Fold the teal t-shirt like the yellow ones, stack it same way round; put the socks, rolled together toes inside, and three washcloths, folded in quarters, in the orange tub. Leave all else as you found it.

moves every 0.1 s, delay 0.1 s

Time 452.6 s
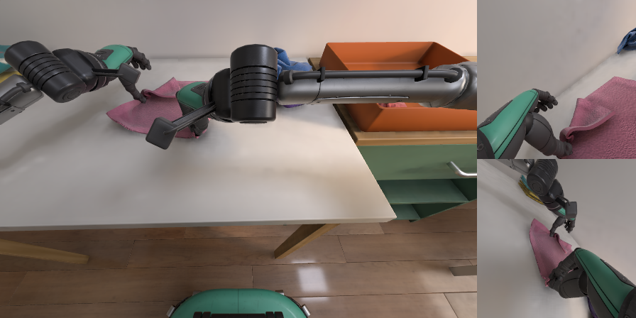C554 R477563323482596522438472573000t515540625i522551626m505552626r488551620l472549609e587522288 L436558364501587550498550413080t515501624i521406625m504406625r488405621l473406607e382546253 E500532

L493499513501498500500
L493499512
L494500510500498500500
L496500506
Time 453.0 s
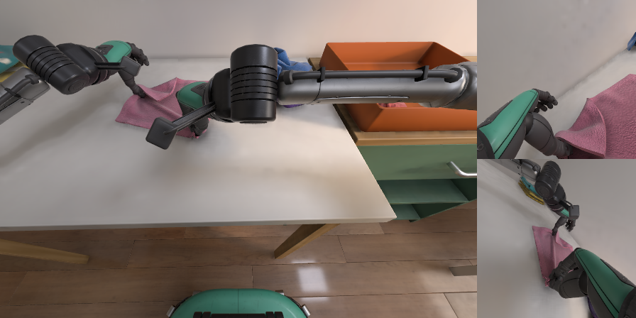C554 R477563323482596522438472573000t515540625i522551626m505552626r488551620l472549609e587522288 L433558370500587550500550413080t516501624i521406625m504406625r488405621l473406607e384548256 E500532

hold
hold
Lt498499500
L500499500
L501495502
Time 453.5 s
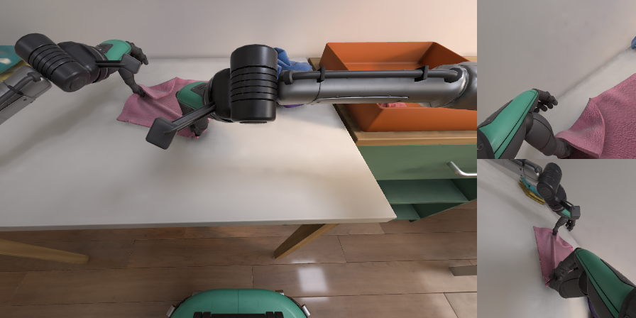C554 R477563323482596522438472573000t515540625i522551626m505552626r488551620l472549609e587522288 L432558371500587550501550413080t516501624i521406625m504406625r488405621l473406607e385548257 E500532

L502492505501500501500t497498500
L502493508
L503496510t500499500
L503498512t501500500
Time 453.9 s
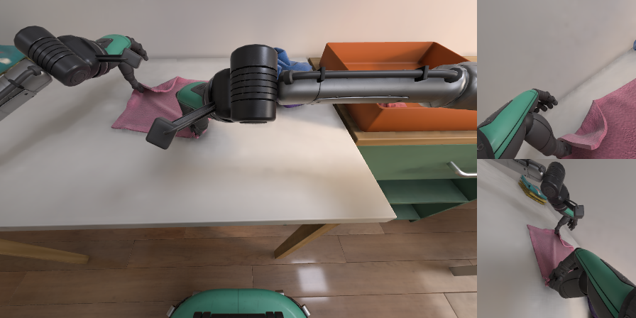C554 R477563323482596522438472573000t515540625i522551626m505552626r488551620l472549609e587522288 L433556373499586550501550414079t514500624i521406625m504406625r488405621l473406607e386548259 E500532

L503498515
L503498517t501501500
L503498518
L502499517
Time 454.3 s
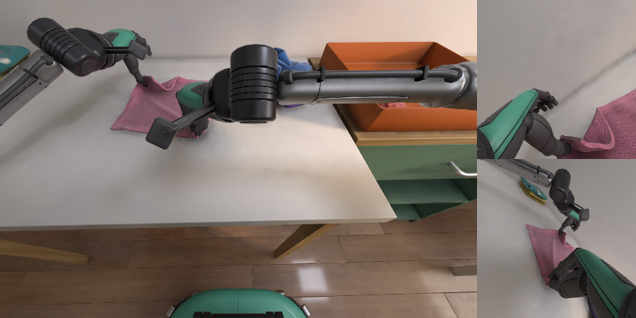C554 R477563323482596522438472573000t515540625i522551626m505552626r488551620l472549609e587522288 L434555379499586550500550414079t515500624i521406625m504406625r488405621l473406607e390549264 E500532

L501499517e510497512
L500498517500500500500
L499497516499500500500
L499499516
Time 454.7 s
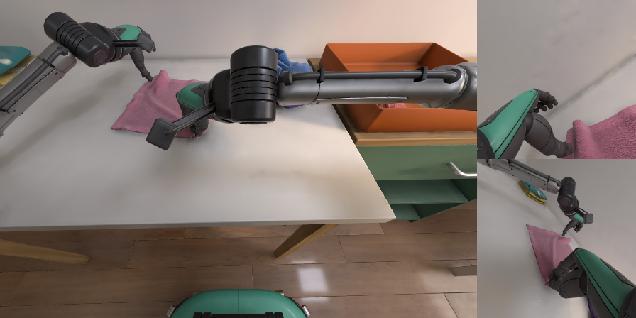C553 R477563323482596522438472573000t515540625i522551626m505552626r488551620l472549609e587522288 L434555387499587550500550413080t515501624i521406625m504406625r488405621l473406607e395548270 E500532

L499497516
L499497514499499500500
L499497513
L498498513
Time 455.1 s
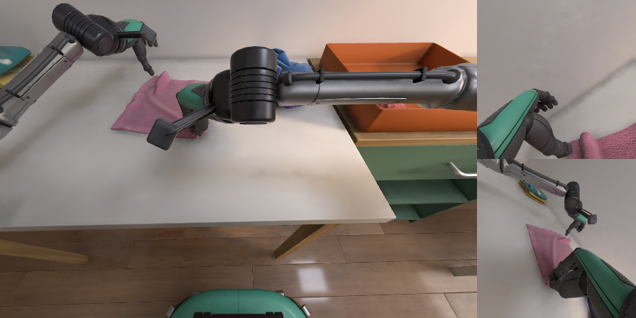C554 R477563323482596521438472573000t515540625i522551626m505552626r488551620l472549609e587522288 L434554394499588548501548412080t515501624i521406625m504406625r488405621l473406607e399547275 E500532

L498498511500500500500
L499498506
hold
L500499500
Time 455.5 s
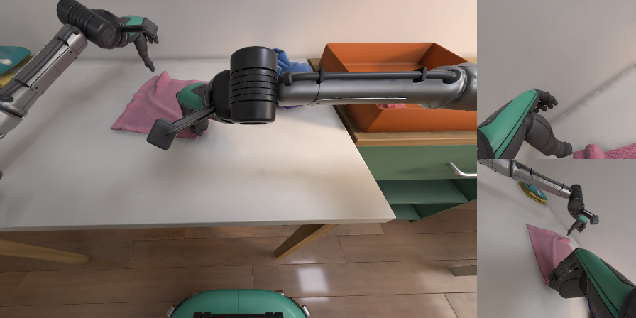C554 R477563323482596521438472573000t515540625i522551626m505552626r488551620l472549609e587522288 L433554398499588547501547412080t515501624i521406625m504406625r488405621l473406607e402546278 E500532

hold
Rl500501500
Rt503525488i498487494m499495496r500504501l499505501
Rt501502497i499506500m499509499r500510502l499514501
Rt500486500i500516500m499513500r500515502l500522501
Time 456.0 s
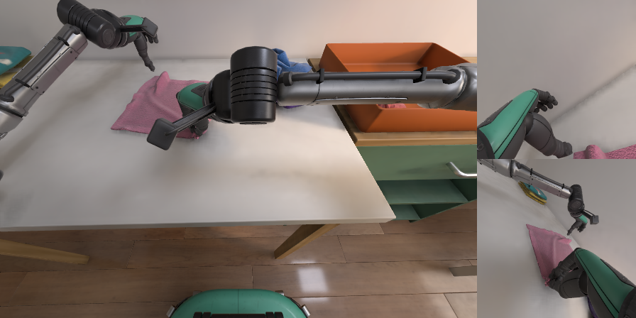C554 R477563323482596521438472573000t515540625i523551626m504553626r488553620l472552610e587522288 L433554398499588548501548412080t515501624i521406625m504406625r488405621l473406607e403546278 E500532

Rt500483500i498518499m500512499r500511501l501514500
Rt501481501i498516499m500512500r500510500l501506499
Rt500492500i499507499m500507499l501504499
Rt500499500i500501500m500504500
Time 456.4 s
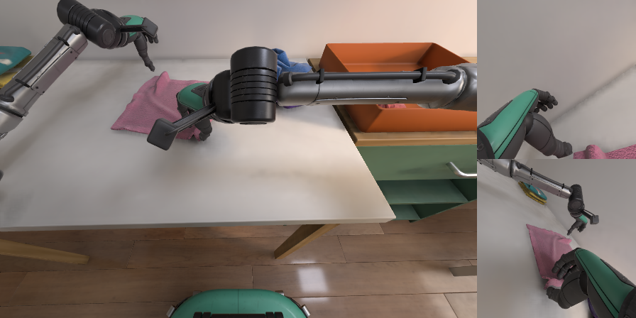C554 R477563323482596521438472573030t515523624i521570625m504568625r488568621l472568610e587522288 L433554398499588548501548412080t515501624i521406625m504406625r488405621l473406607e403546278 E500532

hold
hold
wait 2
R500497499499501499500 L500497499498502500500t500494500i500506500m500505500r500506500l500506502
R501495498498502498500 L500495498497504500500t500488500i500511500m500511500r500512500l500511502
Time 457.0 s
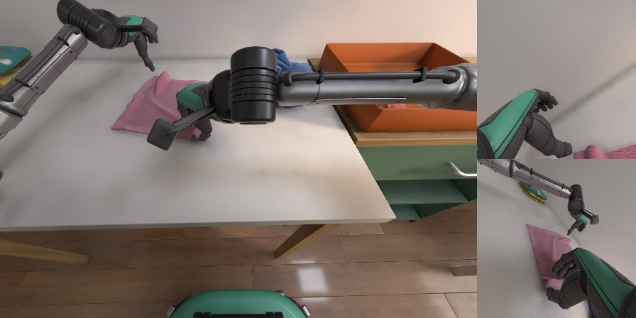C554 R477563323482596521438472573030t515524624i521570625m504570625r488570621l473572610e587522288 L433554398499588548501548412080t515501624i521406625m504406625r488405621l473406607e403546278 E500532

R501491499497503498500 L500495497496505500500t500488500i500512500m500512500r500512500l499512501
R501487501497504498500 L500496497495505500500t500488500i500512500m500512500r500512500l499509500
R502482505497504498500 L501495497494506500500t500489500i500512500m500512500r500512500l499509499
R504479509497505498500 L502495496493506501500t500490500i500511500m500511500r500511500l500505500
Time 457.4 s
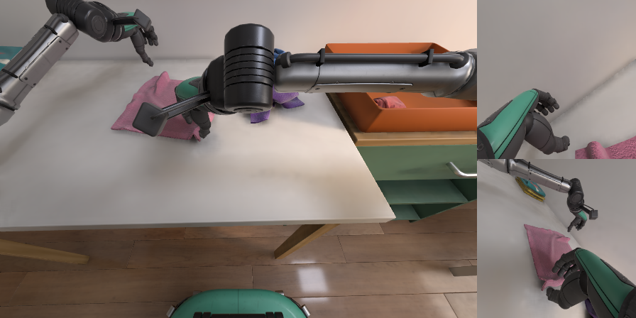C553 R477560323486597518440477577030t515524624i521570625m504570625r488570621l473572610e585519288 L434552397502591542495542409055t515488624i521419625m504418626r488418621l472419609e402544279 E500532

R504478513497506498500e495484500 L501496496493506501500t500492500i500505500m500505500r500505500l500505500
R504481517497506498500 L502497496493507501500t500498500i500503500m500504500r500503500l500503500
R504486521497505498500 L502498496493506501500t500501500m500501500
R504492523498505499500 L501498496495505501500t500497499i500504499m500503499
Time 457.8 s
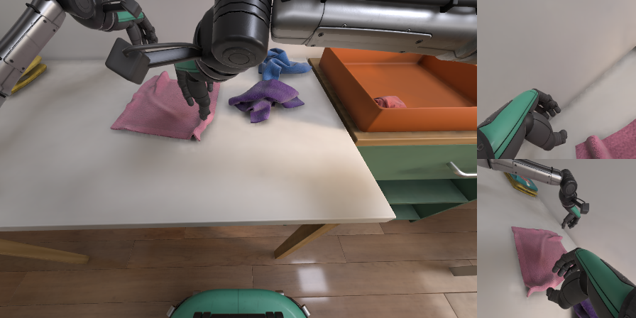C554 R479551328490598515446482582030t515524624i521570625m504570625r488570621l473572610e582513288 L435551395505595532485532406035t515478624i521429625m504428626r488428621l472426609e404540281 E500532

R503495526498505499500 L501500496495505501500t500498500i500501500m500501500
R503496529498505499500 L501500496495505501500t500496500i500502500m500501500
R503497532498505499500 L501500496495504501500t501493499i500503500m500502500
R504497534499505499500e487496503 L501500496496504502500t500500501i500499500m499500500
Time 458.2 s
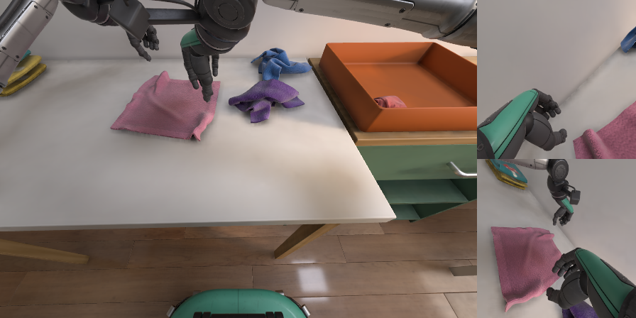C554 R481548340493599512452486587030t515524624i521570625m504570625r488570621l473572610e578513290 L435551393506597524478524406031t515477624i521431625m504430625r488429621l472427609e406538282 E500532

R503497534499505499500 L501500496496505502500t500502500
R503497533499505499500 L502500495495505501500
R502499531498505499500 L502501496495505501500m500499500
R502499530498505499500 L502501496496505501500
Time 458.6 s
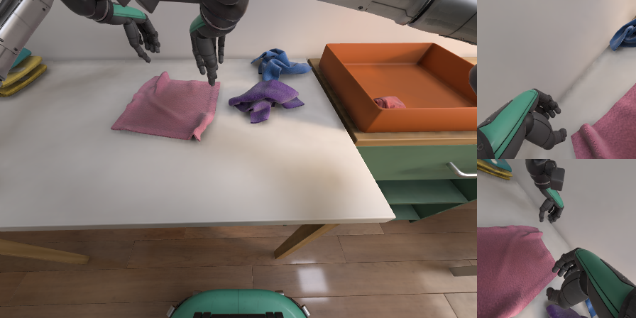C553 R482548353495599509457489590030t515524624i521570625m504570625r488570621l473572610e572512292 L436551391505598518471518406030t515476624i521430625m504430625r488429621l472427609e407536284 E500532

R502501527498504499500 L501502495495504502500
R502504525498504499500 L501502495495504502500
R502507523498505499500 L502503495495504502500
R502509521498504499500 L502503496496504502500
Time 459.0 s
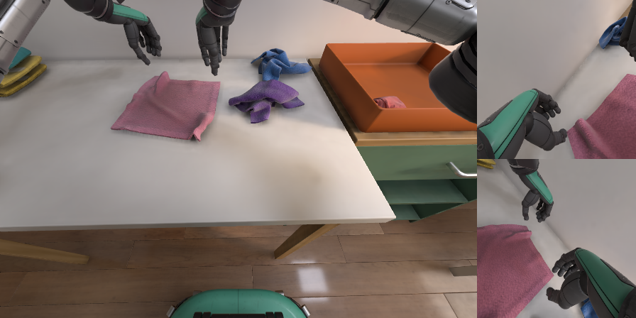C554 R483548365498600505463494593030t515524624i521570625m504570625r488570621l473572610e563514293 L436552389504599510465511407032t515477624i521430625m504430625r488429621l472427609e409535285 E500532

R501509518498504499500 L501503496496504502500
R501509515498503499500 L501503496497503501500
R500507512499502499500 L502503497497502501500
R500506510499502500500 L501502497498502501500
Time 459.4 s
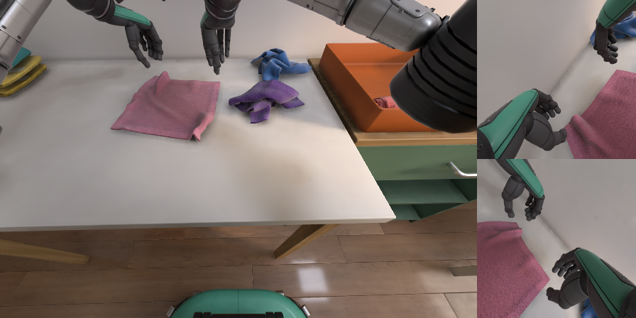C554 R484553374499600501469498595030t515524624i521570625m504570625r488570621l473572610e554516294 L437554387501600504459504409032t515477624i521430625m504430625r488429621l472427609e411533286 E500532

hold
L500500499
R500499500
hold
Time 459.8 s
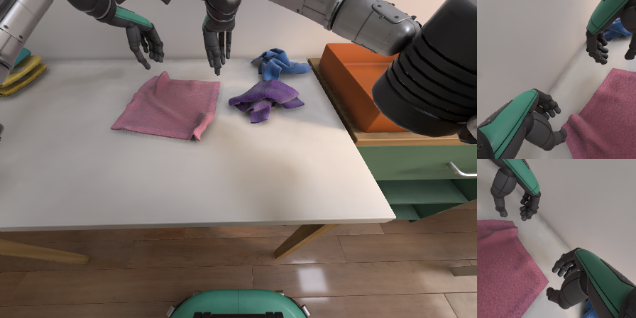C554 R484555377500600499471500596030t515524624i521570625m504570625r488570621l473572610e551517294 L437555386501600502457502410032t515477624i521430625m504430625r488429621l472427609e412533286 E500532

hold
R499503499 L498503500499499500500
R498506498 L497507499
R497510498e500500500 L496511498499498500500
